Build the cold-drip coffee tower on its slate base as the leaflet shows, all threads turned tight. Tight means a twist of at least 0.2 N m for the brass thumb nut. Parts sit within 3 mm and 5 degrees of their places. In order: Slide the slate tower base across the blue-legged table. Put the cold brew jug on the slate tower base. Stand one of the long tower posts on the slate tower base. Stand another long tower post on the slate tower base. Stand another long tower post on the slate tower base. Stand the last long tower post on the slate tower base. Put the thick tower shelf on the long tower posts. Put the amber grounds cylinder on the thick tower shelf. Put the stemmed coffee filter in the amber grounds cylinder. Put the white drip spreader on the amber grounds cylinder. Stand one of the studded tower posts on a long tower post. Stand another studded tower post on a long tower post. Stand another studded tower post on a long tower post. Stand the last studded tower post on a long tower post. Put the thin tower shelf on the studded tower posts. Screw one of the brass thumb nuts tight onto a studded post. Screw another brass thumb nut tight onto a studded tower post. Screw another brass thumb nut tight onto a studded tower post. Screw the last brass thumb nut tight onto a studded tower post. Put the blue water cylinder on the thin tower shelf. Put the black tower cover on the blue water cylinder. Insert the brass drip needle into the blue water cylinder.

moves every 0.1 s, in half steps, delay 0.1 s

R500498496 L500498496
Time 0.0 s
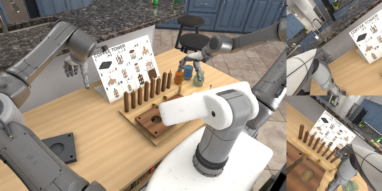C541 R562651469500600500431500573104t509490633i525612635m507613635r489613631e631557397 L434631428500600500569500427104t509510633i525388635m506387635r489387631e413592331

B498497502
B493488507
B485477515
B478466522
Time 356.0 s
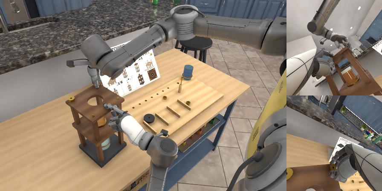C541 R453629417500600499486501599018t516534633i528568635m507568635r489545562e536571433 L472647380425549544542587476000t527415602i532381631m505456570r489460563e503648266

R504498502502434500500t500499500i499501499m500500499 Li498520505
R504496504500398500500t499495500i500505499m500504500
R504498504500386500500t499494501i499506500m499506501r500499504e569484582
R502496502498384500500m499506501r500499506 Li498521505
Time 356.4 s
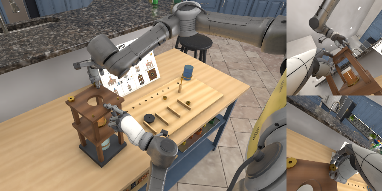C541 R453629417501600500440500580024t515531633i527571634m507571634r489545563e546567446 L472647380425549544542587476000t527415602i532381631m505456570r489460563e503647266

R500496502498384500500i499501501m500502501r500499506
R500496502498386502500t500503501i500498501m500497501r500500505e555482548 Le500500504
R500496502496388502500t501505500i500496500e535460529 L500508500e500500504
R500496504496410502500t501505500i500495500m500495500r500500502e514444510 Li497521505e496498504
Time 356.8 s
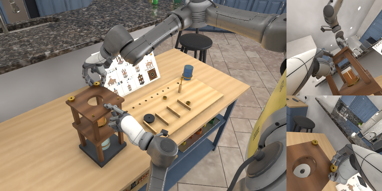C541 R453629418501600501400501509027t515529634i526573636m507573636r489544570e557562455 L472646380425549544542587476000t527415602i531381631m505456570r489460563e503647266

R498498504496452504500t501505500i500494500m500494500
R500500500i500495500
Rt501509498i499497499m500497498r500500499
R500498498500520500500t502519493i498493497m500493496r500500497e498522500
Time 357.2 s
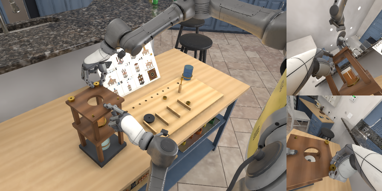C541 R453629418500600500402500478017t516533635i526568636m507567635r489543571e558557456 L472646380425549544542587476000t527415602i531381631m505456570r489460563e503647266

R500496498500562498500t502520493i498492497m500493496e494542496 Le500498500
R500494498500596500500t501519493i499490497r500500497 Li499521505
R500494496502612502500t502523491i498487496m499490496r500500497
R500494496502616502500t502524491r500500497e442520448
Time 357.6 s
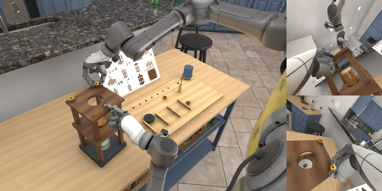C541 R453629418501600499403501526015t516536634i526568635m507566634r489544568e554565453 L472646380425549544542587476000t527415602i530381631m505456570r489460563e503647266

R500496496502616500500t502525490i498486495m499489496r500500497
R500496496502616500500t501516495i499491498m500494498r500500499e425512420
R500496494502616500500t500503499i500499500m500499500r500500501
R500498494504600498500t500499500i499501500m501503501r500500502
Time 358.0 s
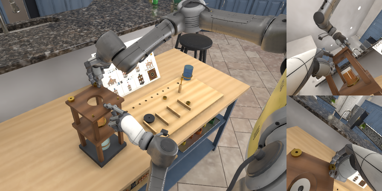C541 R453629418499600498455501589013t516535634i527568636m506562633r489544565e541569439 L472646380425549544543587476000t527415602i531381631m505456570r489460563e503647266

R500500496504558498500m500503500
R500500500502502498500t500499500i499500500m500502500e492496490
R502498502502442498500i500501500m500502500e527480541
R504498502500402500500t499496500i500504500m500504500
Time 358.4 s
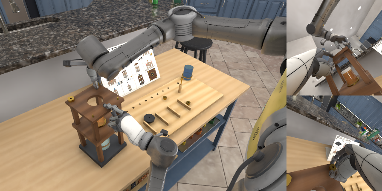C541 R453629417500600500479500598019t516534634i526570636m506567634r489544567e539568436 L472646380425549544542587476000t527415602i532381631m505456570r489460563e503647266

R504496502500388500500m501505500
R502496504498386500500i500502500e568486574
R500496504498384500500t500498500m500502500r500500502
R500496502498384502500t500503501i500496500m500498501r500500505e558480552 Le502500502
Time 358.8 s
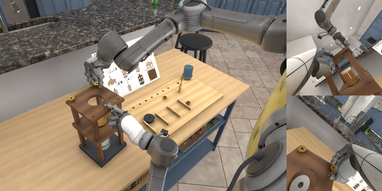C541 R453629418502600501415501552026t515530634i526573636m507572634r489544567e552565452 L472646380425549544543587476000t527415602i531381631m505456570r489460563e503647266

R500496502496388502500t501504501i500494500m500494501
R500496502496404502500t501505500i500494500m500491501e518444513
R500498502496444504500t500502500i500493500m500495500
R500498500t501505499i499497499m500499499
